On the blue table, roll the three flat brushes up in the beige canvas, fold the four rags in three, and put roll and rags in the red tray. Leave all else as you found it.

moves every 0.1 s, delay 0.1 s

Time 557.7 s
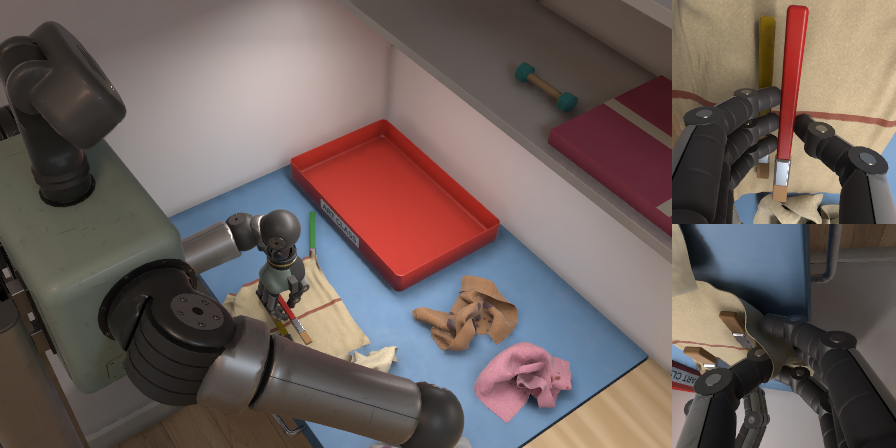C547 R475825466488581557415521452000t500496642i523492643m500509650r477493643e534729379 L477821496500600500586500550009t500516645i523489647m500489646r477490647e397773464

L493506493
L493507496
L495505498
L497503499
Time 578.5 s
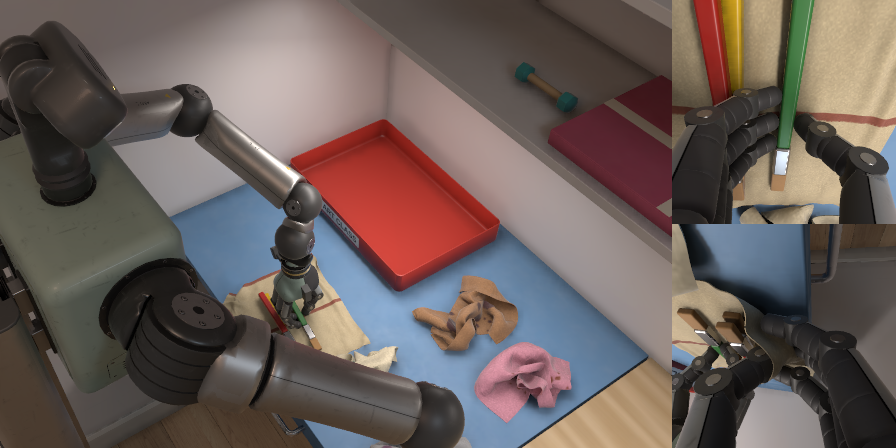C547 R475825466488581557415521452000t500496642i523492643m500509650r477493643e534729379 L485828497500600500588500547012t500518646i523489647m500488647r477487648e432725538

Lt500505500i500496500m500496500r500496500
Lt500503500i500496500m500496500r500496500
Lt500501500i500495500
Lt500498499r500498499
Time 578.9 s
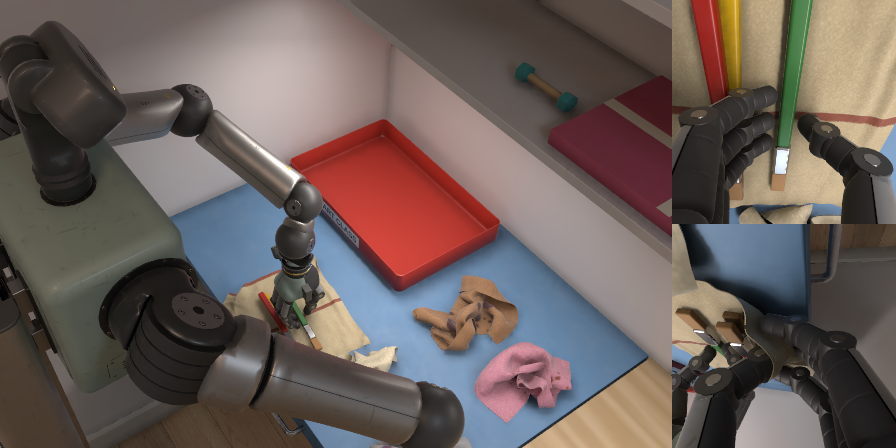C547 R475825466488581557415521452000t500496642i523492643m500509650r477493643e534729379 L485828497500600500588500547019t500521646i523484647m500484647r477483648e432725538

L500497500i500498499r500499499
L500495500
L499492500t500499500
L499490500
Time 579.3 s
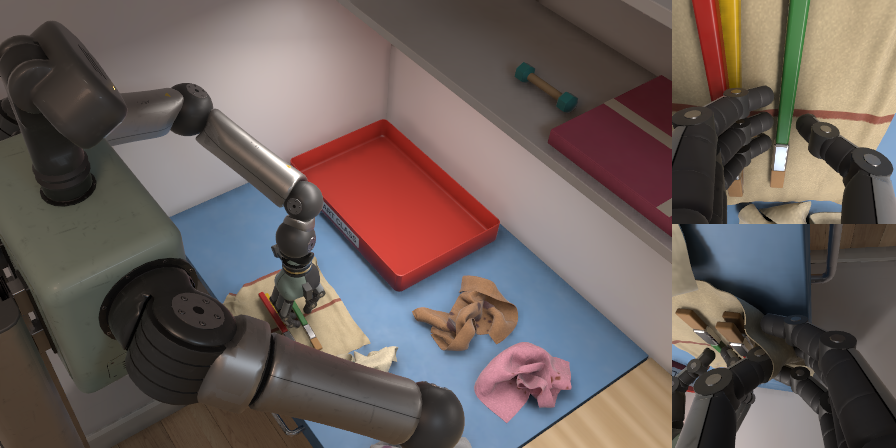C547 R475825466488581557415521452000t500496642i523492643m500509650r477493643e534729379 L485826497500600500588500547018t500519645i523483646m500483647r477483647e432724539

L499489499
L499489499
L499491500
L499494500e503494501
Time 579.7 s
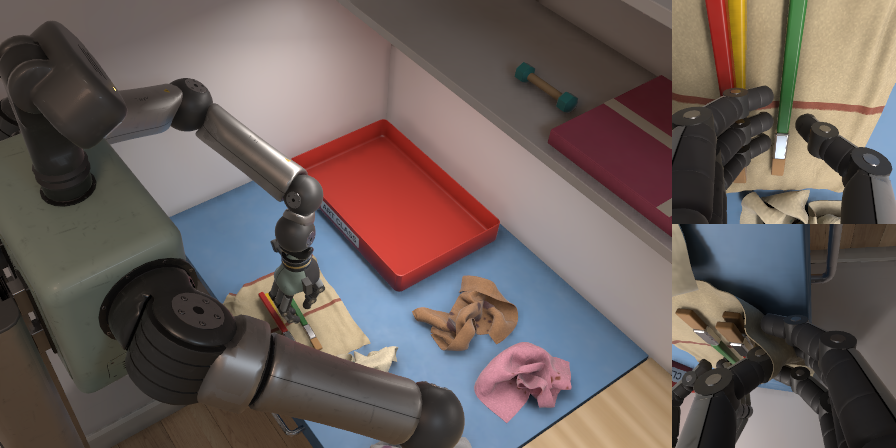C547 R475825466488581557415521452000t500496642i523492643m500509650r477493643e534729379 L485822497500600500588500547018t500519645i523483646m500483647r477483647e432722540

hold
L500498499
hold
L499499500
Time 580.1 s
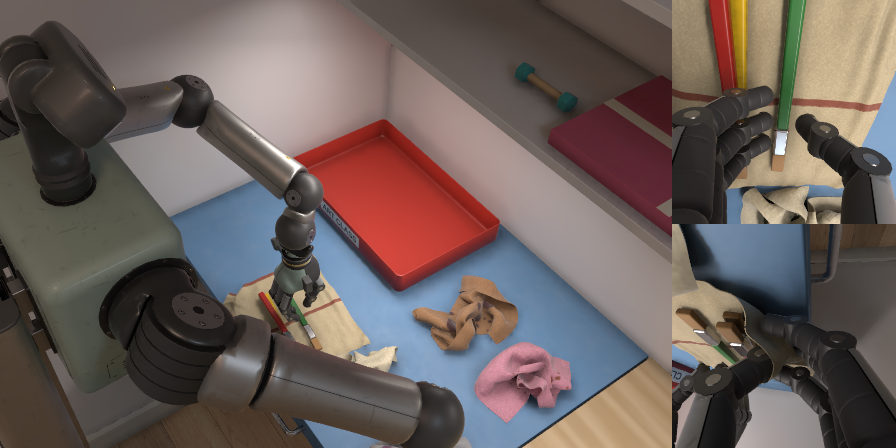C547 R475825466488581557415521452000t500496642i523492643m500509650r477493643e534729379 L485821497500600500588500547018t500519645i523483646m500483647r477483647e433721540

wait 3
L498500500
hold
hold
L499499500
hold
Lt500504500i500497500m500496500r500497500
L498499500t500507500i500493500m500492500r500493500
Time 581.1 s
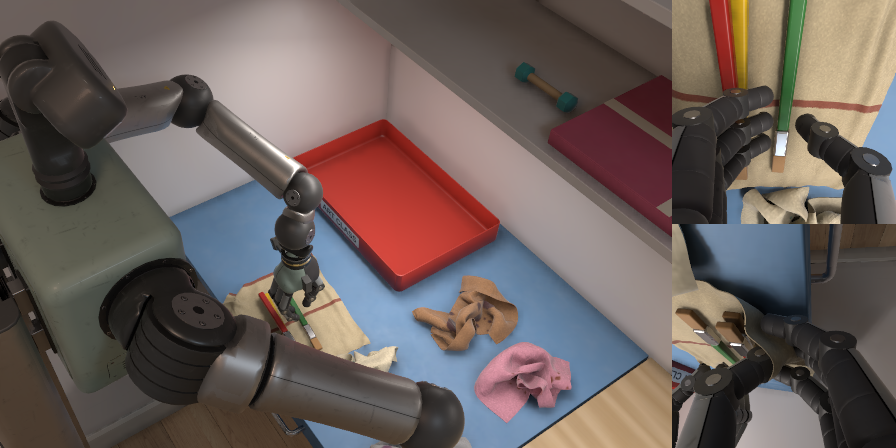C547 R475825466488581557415521452000t500496642i523492643m500509650r477493643e534729379 L485821497500600500588500547018t500519645i523482646m500483647r477482647e433721540

L496499499t500510500i500490500m500490500r500490500
L495499499t500511500i500489500m500489500r500489500
L494499499t500512500i500489500m500489500r500489500
L494498499t500512500i500489500m500488500r500489500
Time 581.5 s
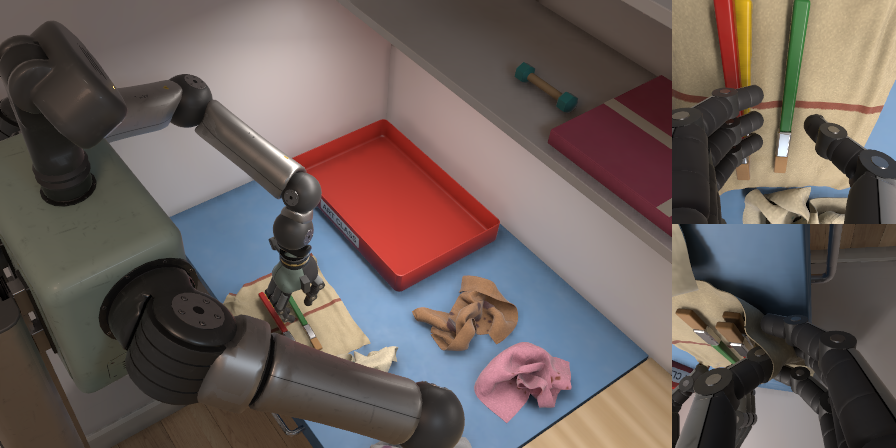C547 R475825466488581557415521452000t500496642i523492643m500509650r477493643e534729379 L484821497500600500588500547040t500529645i523472646m500472647r477472647e432721541

L494498499500499500500t500512500i500489500m500489500r500489500
L495499499
L495499499
L494499499
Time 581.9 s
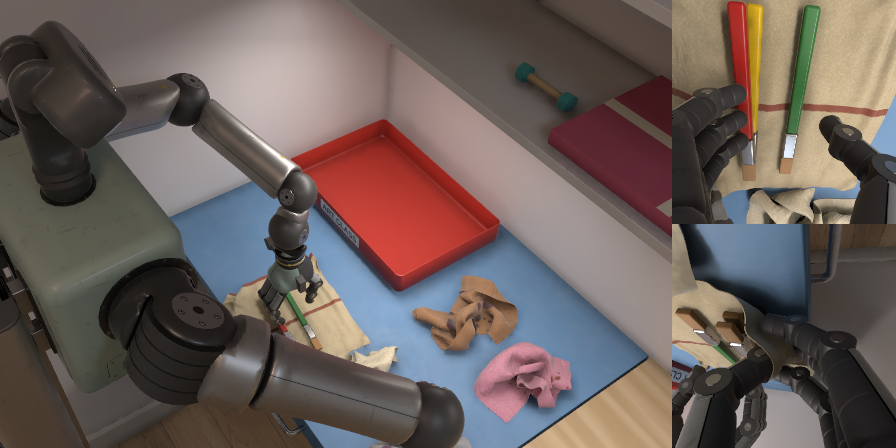C547 R475825466488581557415521452000t500496642i523492643m500509650r477493643e534729379 L482821497500600500588500547063t500541645i523460646m500460647r477460647e430721542

L494499499
L495499499
L495498499500499500500
L496499499
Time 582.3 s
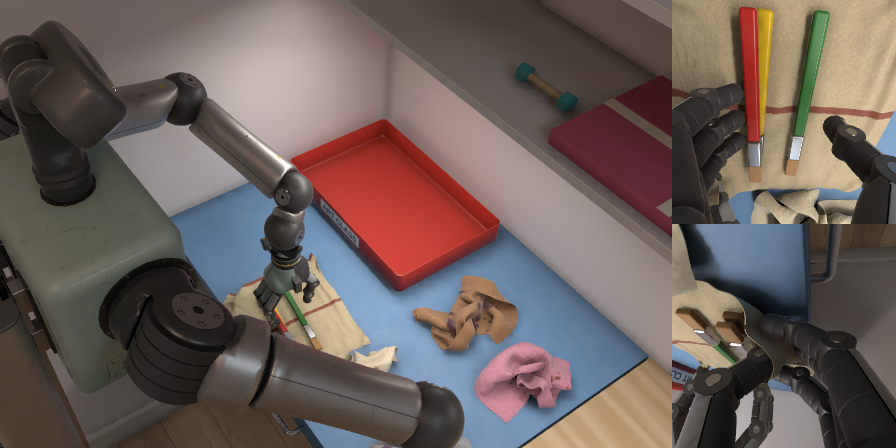C547 R475825466488581557415521452000t500496642i523492643m500509650r477493643e534729379 L480820496500600500588500548065t500542645i523459646m500460647r477459647e429721542

hold
L499499500
hold
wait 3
L499502499500500501500
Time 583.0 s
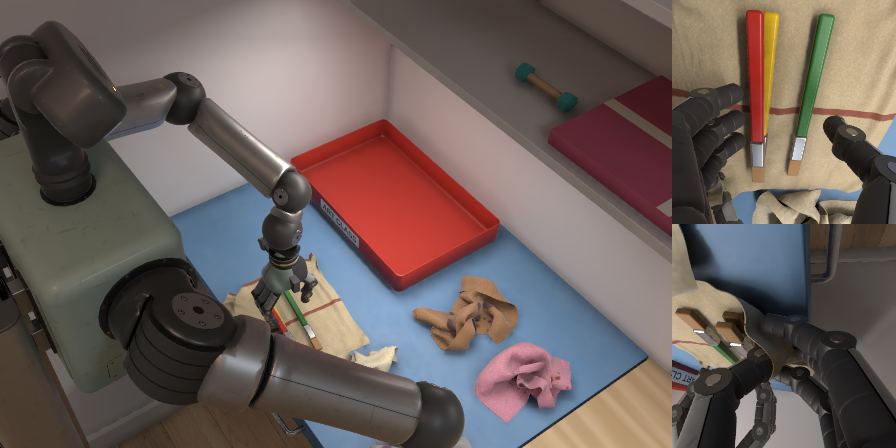C547 R475825466488581557415521452000t500496642i523492643m500509650r477493643e534729379 L479820496500600500588500548065t500542645i523459646m500460647r477459647e429721542

L498505499499501501500
L498508499499501502500
L498509499499501502500
L499508499499501502500
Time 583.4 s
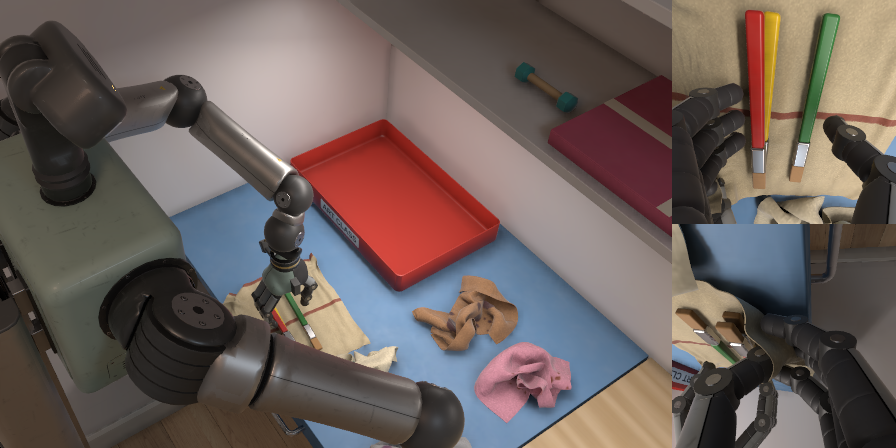C547 R475825466488581557415521452000t500496642i523492643m500509650r477493643e534729379 L479824496497600499588503547065t500542645i523459646m500460647r477459647e430722541

L499507499
L499507499
L498506499
L499504500500500500500
